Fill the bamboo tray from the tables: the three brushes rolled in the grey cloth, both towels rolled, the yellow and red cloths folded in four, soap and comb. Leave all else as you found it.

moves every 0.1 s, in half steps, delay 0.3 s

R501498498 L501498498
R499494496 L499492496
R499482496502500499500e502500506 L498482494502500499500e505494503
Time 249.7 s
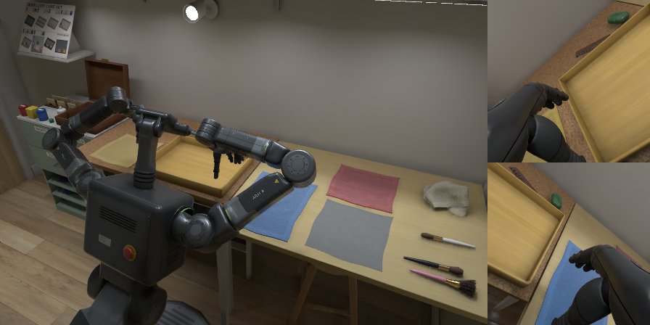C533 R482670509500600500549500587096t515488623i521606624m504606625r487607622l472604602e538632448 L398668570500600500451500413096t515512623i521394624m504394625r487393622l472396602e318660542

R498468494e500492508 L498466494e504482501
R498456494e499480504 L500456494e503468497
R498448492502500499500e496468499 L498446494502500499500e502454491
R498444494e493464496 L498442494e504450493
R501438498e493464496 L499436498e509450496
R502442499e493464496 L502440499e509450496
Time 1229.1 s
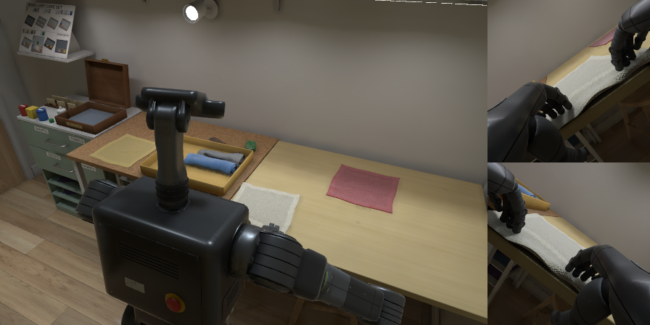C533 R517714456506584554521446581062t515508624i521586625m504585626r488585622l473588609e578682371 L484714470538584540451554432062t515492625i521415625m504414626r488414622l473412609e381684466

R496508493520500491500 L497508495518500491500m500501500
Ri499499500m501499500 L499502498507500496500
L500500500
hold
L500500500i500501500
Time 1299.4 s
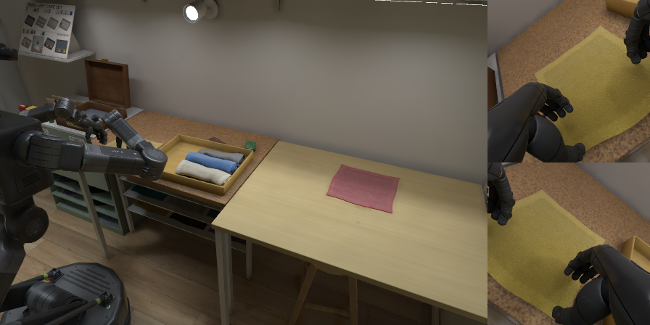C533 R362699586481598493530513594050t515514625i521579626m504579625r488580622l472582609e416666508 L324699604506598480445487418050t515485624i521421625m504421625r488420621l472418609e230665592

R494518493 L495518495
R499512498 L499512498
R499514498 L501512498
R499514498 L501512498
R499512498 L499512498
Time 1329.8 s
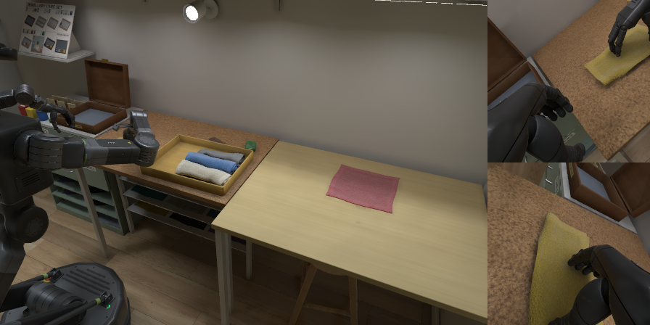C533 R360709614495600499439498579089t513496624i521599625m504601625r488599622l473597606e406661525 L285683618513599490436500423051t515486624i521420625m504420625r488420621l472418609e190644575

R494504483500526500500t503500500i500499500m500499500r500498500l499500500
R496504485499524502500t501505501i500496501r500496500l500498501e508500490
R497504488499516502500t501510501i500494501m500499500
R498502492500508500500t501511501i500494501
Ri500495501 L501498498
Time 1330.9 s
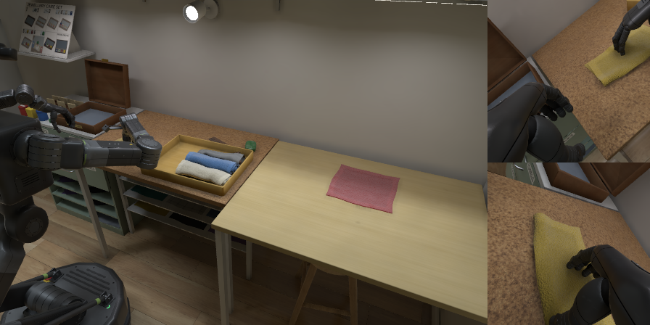C533 R358709611495600500462498592080t514502625i521593626m504600625r488594622l473594607e409662520 L285683618512599490436500423051t515486624i521420625m504420625r488420621l472418609e190644575

R501502498500498500500t501499500
R502502501500492500500
R502502506500486500500
R502502508501482502500
R502502508501482502500
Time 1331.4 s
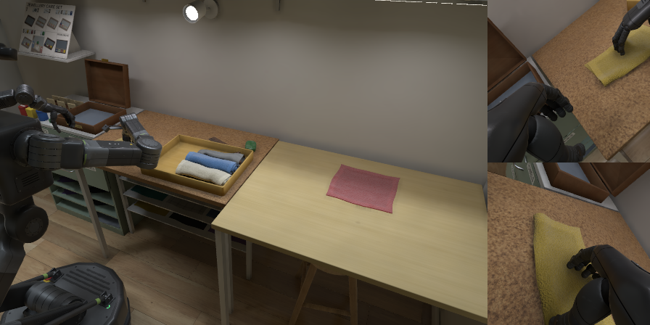C533 R358709611495600500462498592080t514501625i521593625m504600625r488592622l473592608e409662521 L285682618513599490436500423051t515486624i521420625m504420625r488420621l472418609e190644575

R504500507500482500500
R503496505500486500500r500499500
R502488501500494500500
R502480499
R501472498
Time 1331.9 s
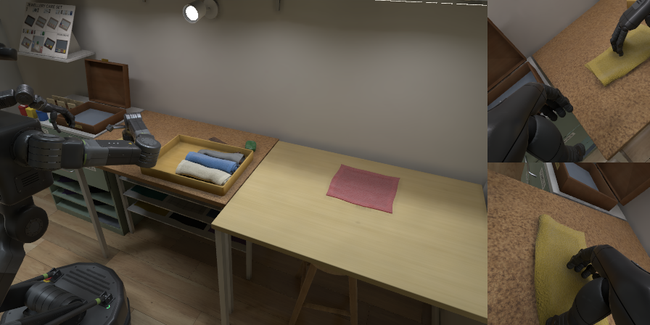C533 R359709613494600499450498587081t518498625i521593625m504596625r488591622l473592608e408661523 L285682618513599490436500423051t515486624i521420625m504420625r488420621l472418609e190644575

R503472497500502500500
R503474497t500496499i500505500r500508500l499507497
R501474498500504500500
R501472498
R501478498
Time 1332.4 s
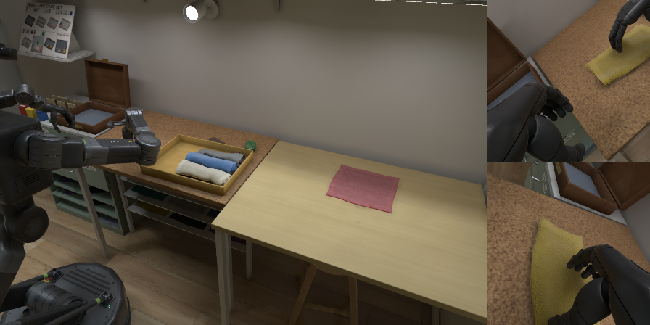C533 R359704613495600498448498586081t515500625i521593625m504598625r488591622l473592608e408659523 L285682618513599490436500423051t515486624i521420625m504420625r488420621l472418609e190644575

hold
hold
hold
hold
hold
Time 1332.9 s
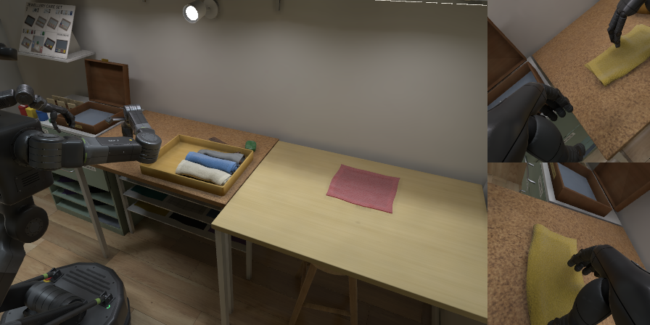C533 R359700613495600499449498586087t515496624i521598625m504598625r488598622l472598606e409657523 L285682618513599490436500423051t515486624i521420625m504420625r488420621l472418609e190644575

R501498498
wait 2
R516488483501510502500t500507500i500494500m500494500r500495500l500495502 L523498492502498501500t500496500i500505500m500504500r500505500l500504500
R533480469499520502500t500513500i500488500m500489500r500489500l501490504 L546498488505496503500
R543472460499524504500t500514500i500488500m500488500r500488500l500489503e540484456 L562500484507496502500t500496500i500505500m500504500r500505500
R541474460499524504500t500513500i500488500m500488500r500488500l500491501 L560500484507496502500t500496500i500505500m500504500r500505500l500504500
R539472461499524504500t500505500i500498500m500499500r500494500l500496500 L558502485506494500500m500504500l500504500
R538472461497524505500t501518499i500491500m500496500r500494500l500496500 L558500485504494501500t500496500m500504500l500504500
R539472461497522505500t500502500i500496500m500496500r500497500 L558500485504494501500t500497500i500502500m500501500e555518535
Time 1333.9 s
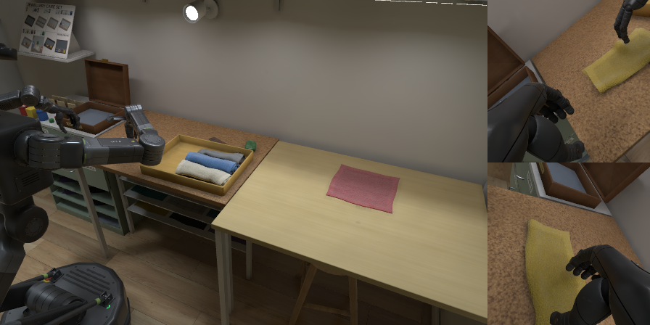C533 R365696607492600499461498592063t515508624i521586625m504587625r488588622l473587610e414656518 L293683616511599493438502421042t515482624i521425625m504424625r488425621l472422609e196648579

R539474461497522503500t501510499i500493499r500497500 L559500487507496502500t501488498i500507499m500502500
R539474461497524503500t500494501i500501500 L558502485507496502500t500499500i500501500m500500501
R540472463499524504500i500501500 L558500485506496500500i500499500
R539472461499524504500 L558500485504494501500
R539474461497524505500t500497500 L557500487506494500500i500498500
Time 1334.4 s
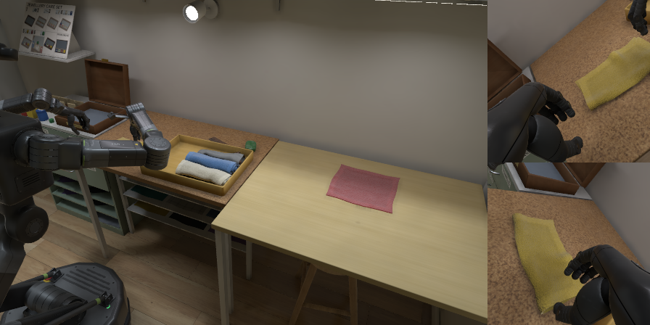C533 R375690598489599499480499598043t515520624i521577625m504580625r488580622l473582609e421653507 L307683613511599498442505419028t516474623i521432625m504429625r488428621l472426609e209653588

R539472461497524503500 L559500487507494502500m500500499
R538474461497522503500 L558502485507496502500
R538480461499516502500 L558506483504496501500
R535488460501510502500e515482453 L556512484505496497500
R535492460 L554516484505496497500
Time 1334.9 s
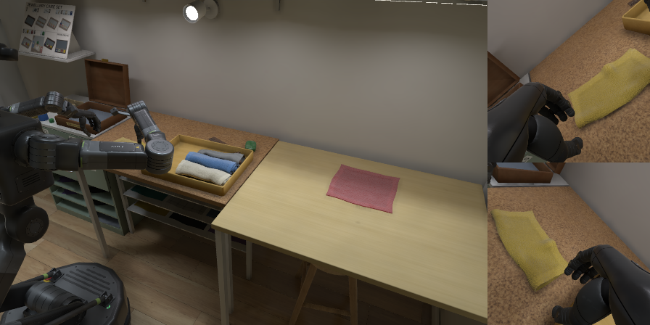C533 R385683588485599500503500600050t515514625i521579625m504580625r488580622l473582609e427649494 L323684610509600504446508416033t515477624i521429625m504428625r488428621l472426609e229658594

R535492460500504500500 L553516482505496497500e555512504
R535492460500504500500 L553516482
R535494460500506500500 L554514484505496497500
R535492460 L554514484
R535492460498504501500 L553514482505496497500
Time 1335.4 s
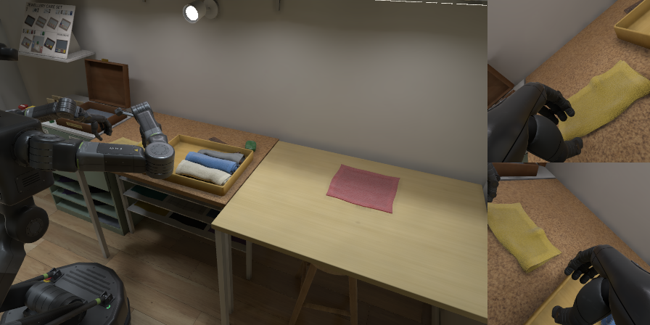C533 R393681579484599502508500600050t515514625i521579625m504580625r488580622l473582609e430646484 L336688606511599508448512415033t515477624i521429625m504428625r488428621l472426609e240661595

R535492460498504499500 L554514484505496497500
R535492460499506498500 L554516484505496497500
R535492460500506500500 L554516484
R533492460 L553514482503496497500e555504490
R533492460500504500500 L553514482505496497500
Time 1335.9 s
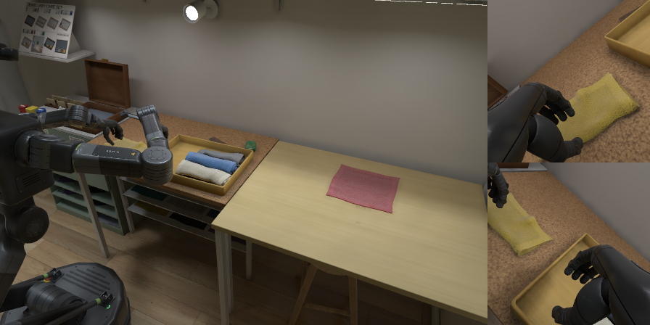C533 R402680569485599502512500599050t515514625i521579625m504580625r488580622l473582609e431643471 L350692602513599512451516414033t515477624i521429625m504428625r488428621l472426609e255665594

R532492463500504500500 L550514485505496497500
R522494474 L536518489503498497500
R509496485 L523520492503500497500
R500498494 L514524496
R498496494 L514524496504500499500
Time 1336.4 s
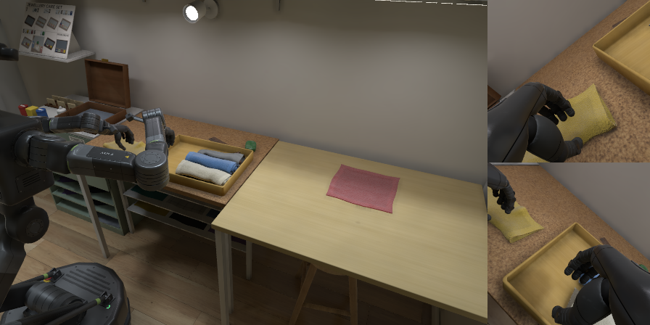C533 R411679560484599503516500599050t515514625i521579625m504580625r488580622l473582609e431639459 L363696598514598515454520413033t515477624i521429625m504428625r488428621l472426609e268667591

R498496494 L513522495504500499500
R498498494 L511520493503500497500
R499498496 L507520496
L502520499
L498518501
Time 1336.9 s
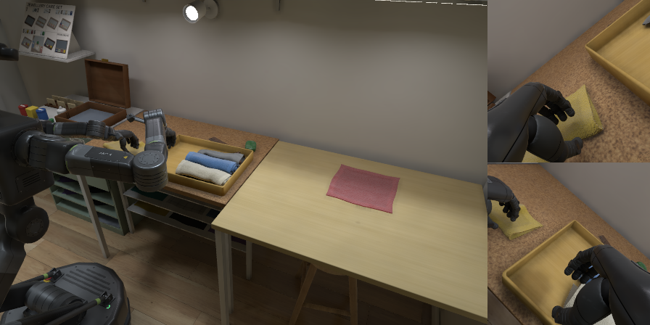C533 R412679558484599502516500599050t515514625i521579625m504580625r488580622l473582609e430637456 L368702597515597518454523414033t515477624i521429625m504428625r488428621l472426609e272670588

L498518501
L498518501
L500514500e502500499
L498508499
hold
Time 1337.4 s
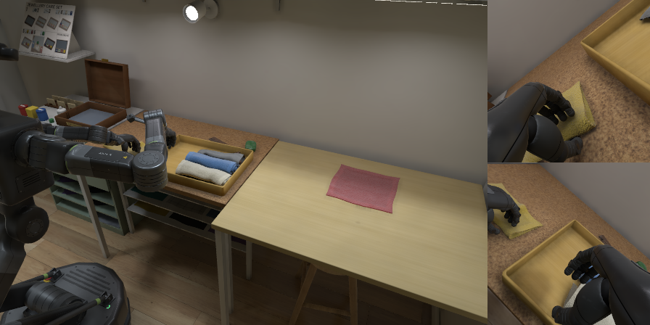C533 R412679558484599502516500599050t515514625i521579625m504580625r488580622l473582609e430637455 L369707597516597518455524414033t515477624i521429625m504428625r488428621l472426609e272673586

hold
L498500501
Lt500502500
Lt500502501
hold
R496496499 Lt500502501
R494496500
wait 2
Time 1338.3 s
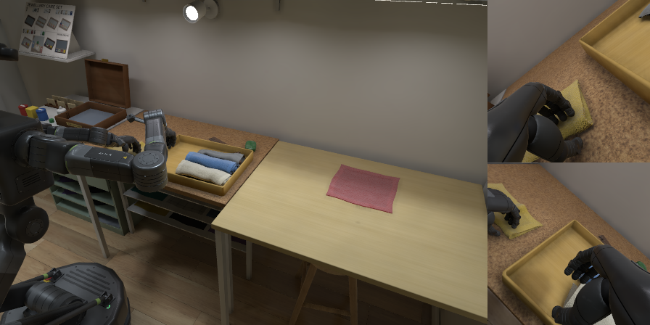C533 R412679558484599502516500599050t515514625i521579625m504580625r488580622l473582609e430637456 L369709597516597518455524414033t515477624i521429625m504428625r488428621l472426609e272673586

R498498501
hold
L498502501502500499500t500495500i500504500m500504500r500504500l500505500
L499502502506500498500
L499504504508500498500t500494500i500504500m500504500r500504500l501505500
L502504506509500496500t500494499i500505500m500504500r500504500l501506500
L500506508509500496500t500493499m500504500r500504500l500506500
L500506508507500496500i500505500m500504500r500504500l500505500
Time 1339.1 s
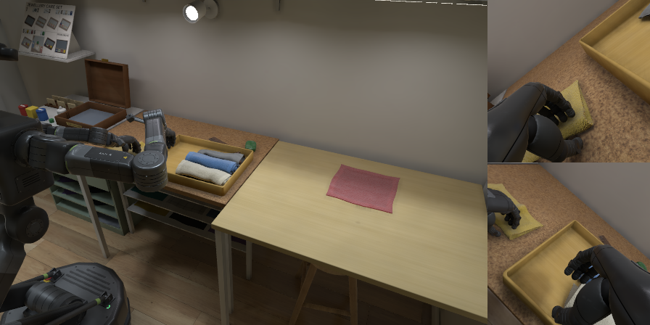C533 R412679558484599502516500599050t515514625i521579625m504580625r488580622l473582609e430637456 L369709597517597520455526415028t515475625i521432625m504432625r488432621l472430610e272673586

L500504508507498496500t500496500i500505500m500504500r500504500l500506500
L500504508507498496500t500497500i500505500m500504500r500504500l500506500
L500504506509500496500t500496500i500505500m500504500r500504500l500506500
L500506506509500496500t500496500i500505500m500504500r500504500l500506500
L500506506t500495500i500505500m500504500r500504500l500506500
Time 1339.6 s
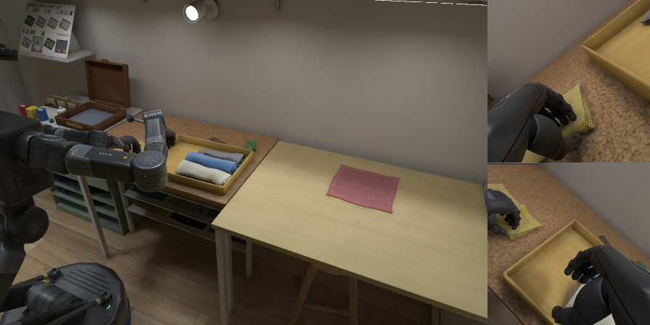C533 R412679558484599502516500599050t515514625i521579625m504580625r488580622l473582609e430637456 L370709599520595526456532416017t515470624i521439625m504437625r488437621l472439610e272674586

Lt500496500i500505500m500504500r500504500l500506500
Lt500495500i500506500m500505500r500504500l500506499
Lt500494500i500506500m500505500r500504500
Lt500493500i500507499m500505500r500505500
Lt500492499m500506500r500505500
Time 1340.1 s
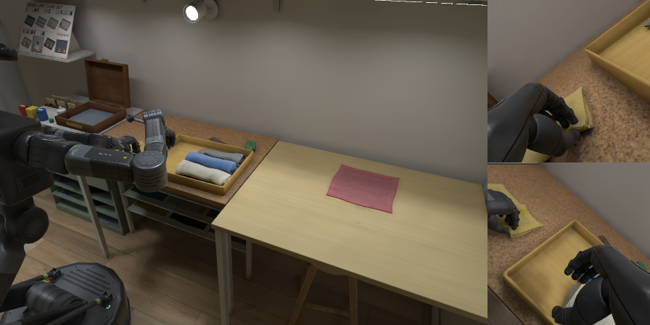C533 R412679558484599503516500599050t515514625i521579625m504580625r488580622l473582609e430637456 L370709600522593530457537418007t515466625i521446626m504443625r488443621l472448610e271674585

Lt500496498m500506499r500505500
Lt500496498i499502499m500507499r500505500
Lt500489497i499504498m500503498
Lt501482495i499507497m500504497
Lt502475492i499510496m501505496
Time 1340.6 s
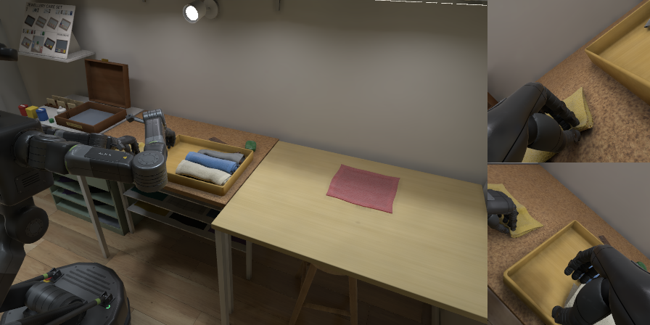C533 R412679558484599503516500599050t515514625i521579625m504580625r488580622l473582609e430637456 L370709600522593530457537418003t515466626i522449626m504447627r488450622l472451609e271674585

Lt502476492i498511496
hold
hold
hold
Li500512495
hold
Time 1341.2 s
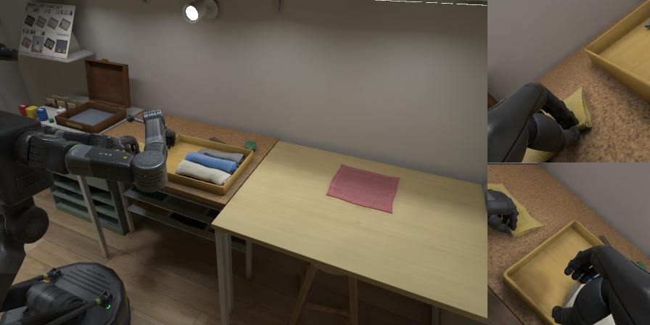C533 R412679558484599502516500599050t515514625i521579625m504580625r488580622l473582609e430637456 L370709600522593530457537418001t515464625i520448626m505447626r488452622l472451609e271674585

hold
Lm500507497
hold
L495502497500502500500
L492500494500504500500
L489496490500506500500
L489494488
L488494487500504500500
L489494488500506500500
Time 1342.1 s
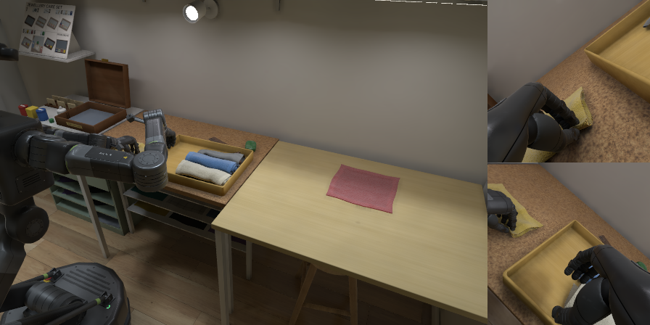C533 R412679558484599502516500599050t515514625i521579625m504580625r488580622l473582609e430637456 L370709599523593530455537419001t515463625i522448626m504447626r488452622l472451609e270675586

L485494489500510500500
L481496490500512500500
L479498489500514500500
L481498489500514500500e472490511
L479498491500512500500
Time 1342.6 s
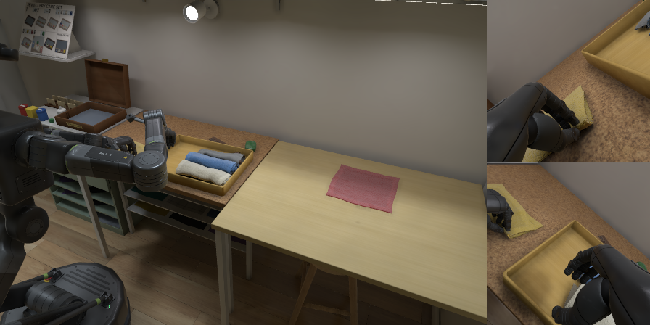C533 R412679558484599502516500599050t515514625i521579625m504580625r488580622l473582609e430637456 L367708597524593528450537422001t516463625i522448626m504447626r488453622l472451609e267674587

L481496490500512500500
L479498491500514500500
L479498491500514500500
L479498491500514500500
L479498491500514500500
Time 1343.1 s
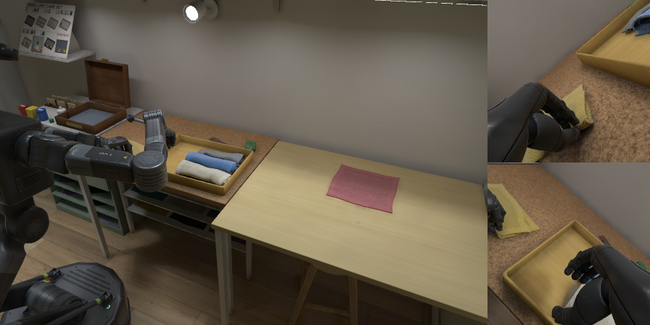C533 R412679558484599502516500599050t515514625i521579625m504580625r488580622l473582609e430637456 L362708594527593526441537428001t516463625i522448626m504447626r488453622l472451609e258673590

L475498492500516500500
L472498495500518500500
L470498497500518500500
L470498497499518498500
L470498497499520498500
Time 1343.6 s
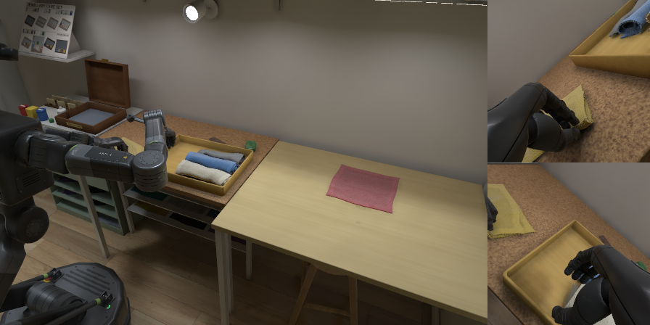C533 R412679558484599502516500599050t515514625i521579625m504580625r488580622l473582609e430637456 L358708592530593522433537436001t516463625i522448626m504447626r488453622l472451609e252671591

L470498497500520500500e456474507
L470498497500520500500e459472509
L470498495500518500500
L470498495498520501500
L474498496500518500500
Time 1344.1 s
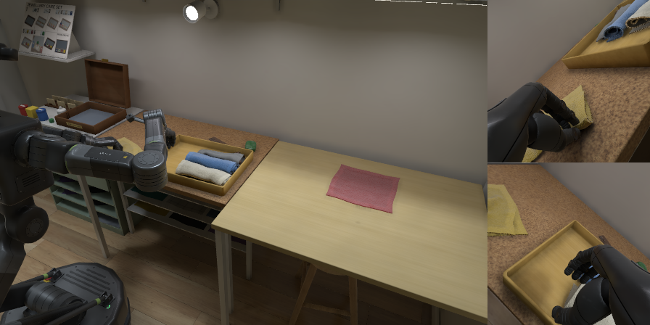C533 R412679558484599502516500599050t515514625i521579625m504580625r488580622l473582609e430637456 L351708592534593517423537448001t516463625i522448626m504447626r488453622l472451609e240667592

L483498498
hold
hold
hold
hold
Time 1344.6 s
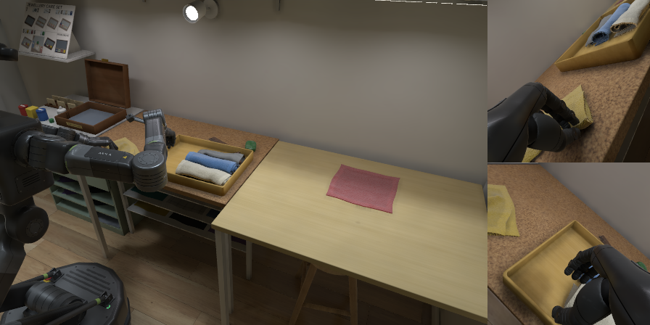C533 R412679558484599502516500599050t515514625i521579625m504580625r488580622l473582609e430637456 L346708591535593513417537458001t517463625i522448626m504447626r488453622l472451609e232662593

L496498499
L494498500
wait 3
L500498500499502498500t500479492i498512495m500506497r500499500l500499501
L500498500501502498500t500489495i498503498m500499498r499493501l499493501
L500496500501502496500t499504499i499491500m500489500r499483501l499484501
L500496500501502496500t499512499i499486499m500484499r499480500l500481500
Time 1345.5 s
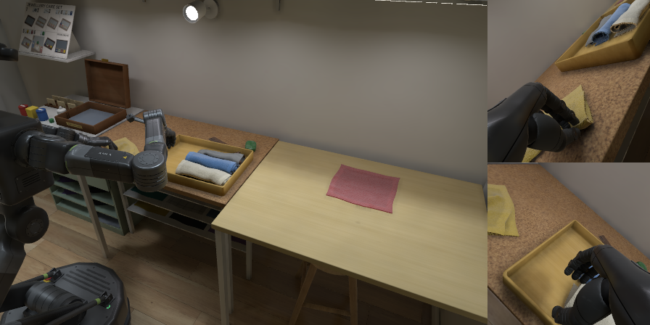C533 R412679558484599502516500599050t515514625i521579625m504580625r488580622l473582609e430637456 L345708591535593513417537458001t517463625i522448626m504447626r488453622l472451609e231662593

L502496501503502495500t499515500i500483499m500484500r501485500l501487500
Lt499511500i500489499m500492500r501491499l501492499
L502498499501502498500i500495500l501495499
L502496499501502496500
L502496499503502495500t500499500i500501500
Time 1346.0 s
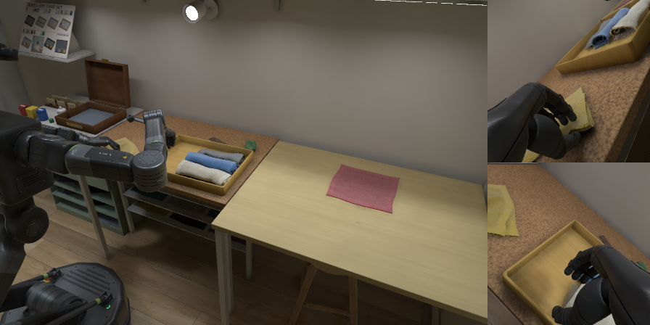C533 R412679558484599502516500599050t515514625i521579625m504580625r488580622l473582609e430637456 L346708591538591513418540460023t515472624i521435625m504433625r487434622l471433610e231663593

L502496499t500499500i500501500
L500498500501502498500
hold
hold
hold
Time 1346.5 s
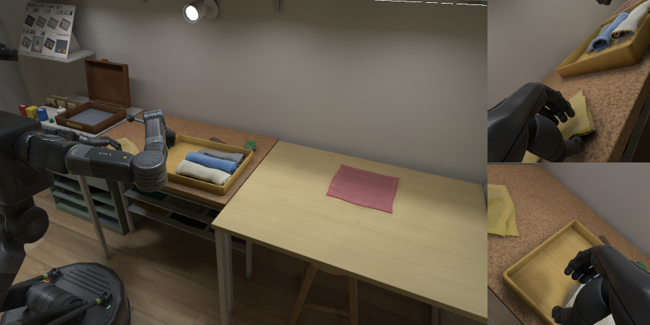C533 R412679558484599502516500599050t515514625i521579625m504580625r488580622l473582609e430637456 L347707591541590514418543461030t515476624i521431625m504430625r488430621l472428609e230664592

R480498509499494496500t500503500i500497500m500497500r500497500l500498500 L496496499
R460502521498488494500t500504500i500498500m500499500r500495500l500495500 L493496498
R447504528498484492500t501518497i500491499m500495499 L493496496
R447504528498482494500t500503500i500497500m500497500 L493496496
R449504528498482494500t501512497i500493499m500495499 L493496496500502500500
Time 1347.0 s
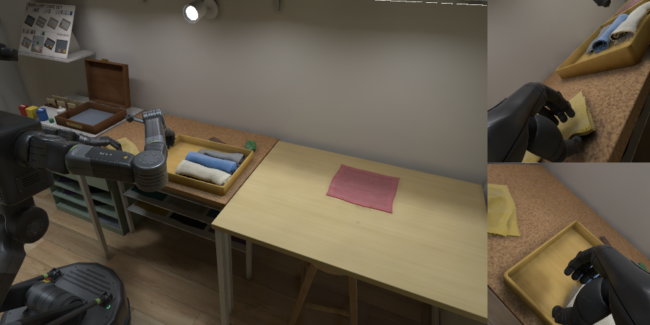C533 R410679559485599502514500599048t515515625i521578625m504578625r488578622l473581609e430638456 L347707591542590514418544462030t515475624i521431625m504430625r488430621l472428609e230664592

R449504528498482494500t499494501i500502501m500499501e501510551 L493496496
R449504526498484492500 L493496496
R449502528498484494500 L493494496
R449504528498484494500i500501500 L493496496
R451504527498484494500 L493496498500502500500
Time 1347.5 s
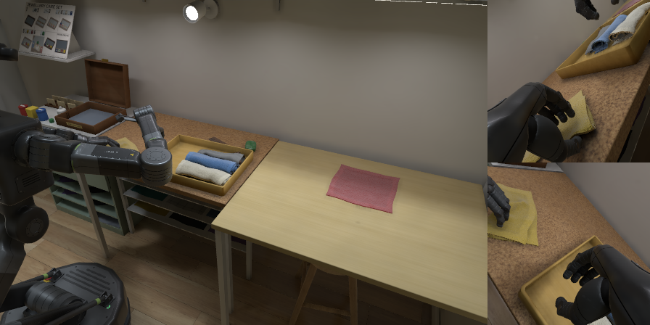C533 R397681567491600498498502600036t515523624i521573625m504574625r488575622l473577609e431642472 L346707591542590513418544463030t515475624i521431625m504430625r488430621l472428609e229664592

R453510525497484495500 L491494498
R457518524495484497500 L489492499500502500500
R461522525495484497500 L489492497500502500500
R461522525495484497500 L489492497500504500500
R461520525495484497500 L489492497
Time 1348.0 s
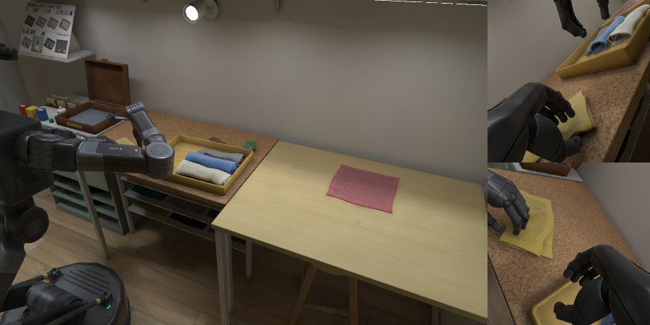C533 R387683573496600495486505599039t515520624i521574626m504575626r488575622l473577609e430645483 L344706590542590513418543463030t515475624i521431625m504430625r488430621l472428609e227663592

R461520525496486499500 L489492499500504500500
R463522524496486499500 L489494499
R462522522496486499500 L489492499
R460522523495484497500 L489492497500502500500
R460522523493484498500 L489492497500504500500
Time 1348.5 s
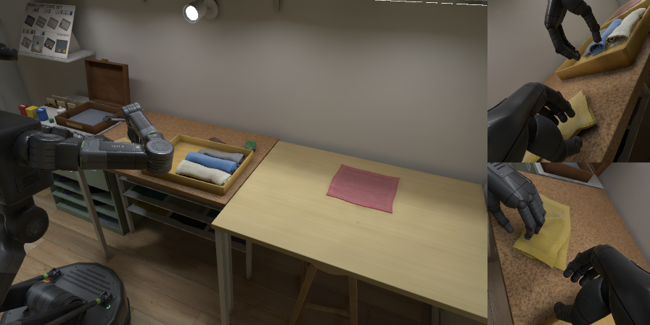C533 R377689580498599490473509596039t515520624i521574626m504575626r488575622l473577609e427649495 L342705590542590512417543466030t515475624i521431625m504430625r488430621l472428609e225661592

R461522525495486497500e479504547 L489494499
R463522524496486499500 L489492499499504498500
R462520522496484499500 L491492496
R464520522496486499500 L491492496500502500500
R473518515498490499500 L493494498
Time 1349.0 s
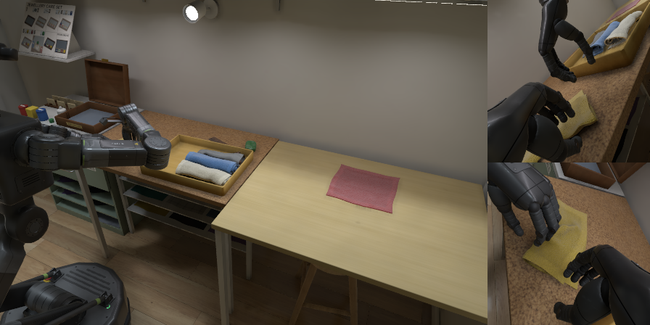C533 R367696586502599484460515590039t515520624i521574626m504575626r488575622l473577609e421652508 L339703590543590510416544468030t515475624i521431625m504430625r488430621l472428609e221659592

R487516507
R496514501 L498498499
R500516500 L497498497
R499514502
R497514503 L498496499
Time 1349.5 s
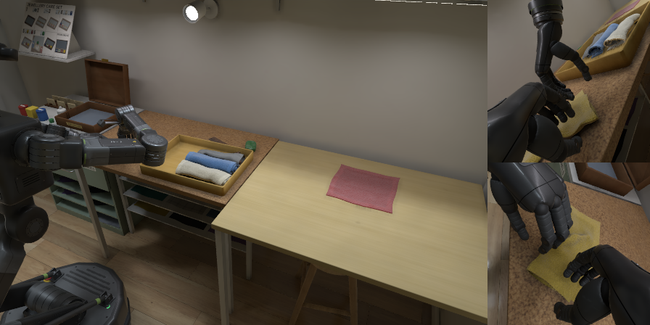C533 R362700590504598482453517587039t515520624i521574626m504575626r488575622l473577609e417654514 L338702590543590510416543468030t515475624i521431625m504430625r488430621l472428609e220658592

R497514503 L498496499
R496516501
R496514501 L498498499
R496514501 L498498499
R499512502
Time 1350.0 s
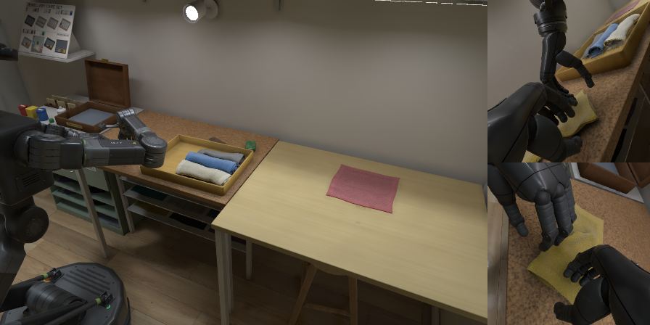C533 R362704591503598482453517587039t515520624i521574626m504575626r488575622l473577609e416656514 L337702589543590510416543469030t515475624i521431625m504430625r488430621l472428609e219657591

R499512502 L497496497
R498508501
Rm500501500
L500498500
hold
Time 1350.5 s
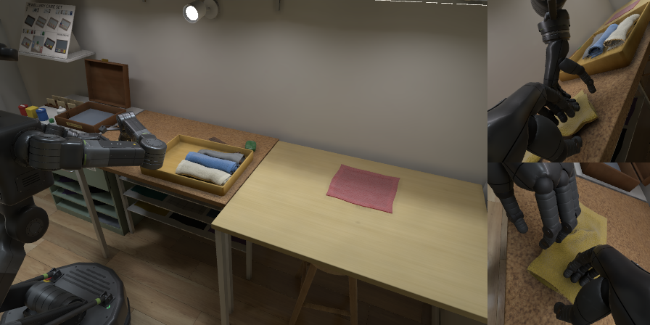C533 R361708592503598482453517587039t515520624i521574625m504573625r488575622l473577609e415658515 L337702589543590510416543468030t515475624i521431625m504430625r488430621l472428609e219657591

Ri500502500
Rm500503500
hold
L501498498
Ri500502500
Rm499503501
Ri500503500
hold
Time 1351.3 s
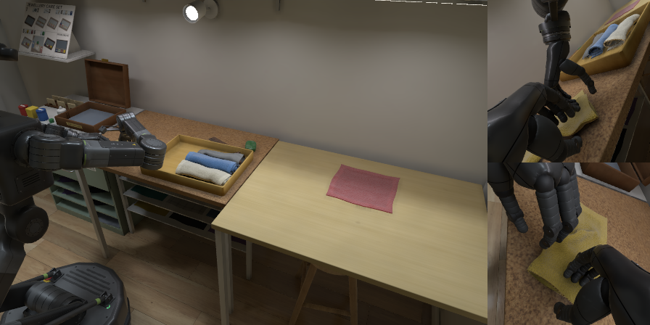C533 R361708592503598483453517587039t515520624i521574625m504574625r488575622l473577609e415658515 L337702589543590510416543468030t515475624i521431625m504430625r488430621l472428609e219657591

Ri501503501m500504502
R502500499
R507500502
R511500503
R514500505
R516502506i499501500
R516502506
R516500506i499500500
R517500504m499502500
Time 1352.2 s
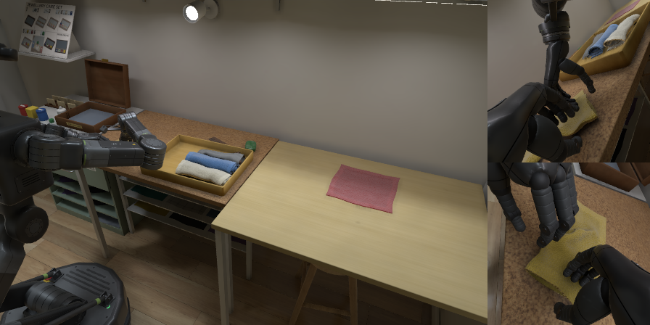C533 R363708593503598483453517587040t515520624i522576626m504575626r488575622l473577609e415658515 L337702589543590510416543468030t515475624i521431625m504430625r488430621l472428609e219657591

R517502504
R517502504
R516500504i500499500
R516500506
R518502506m499501500
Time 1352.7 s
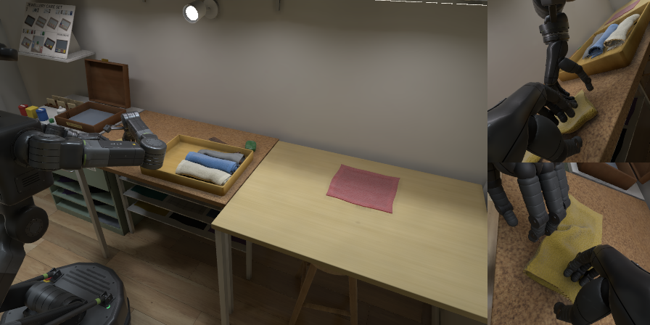C533 R365708594503598483453517587041t515520624i521576626m504576625r488575622l473577609e415658515 L337702589543590510416543468030t515475624i521431625m504430625r488430621l472428609e219657591

R516500504
R516500504m500500501
R516500504i499499499
R513500503
R508500500m500499500
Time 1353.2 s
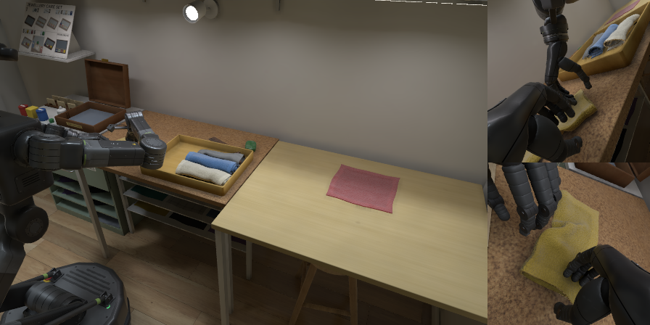C533 R368708596503598483453517587040t515520624i521575626m504576625r488575622l473577609e416658515 L337702589543590510416543468030t515475624i521431625m504430625r488430621l472428609e219657591

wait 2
R504500499i500501501
R506498498
R506498500m499500500
R506498500i501501500
R507498502
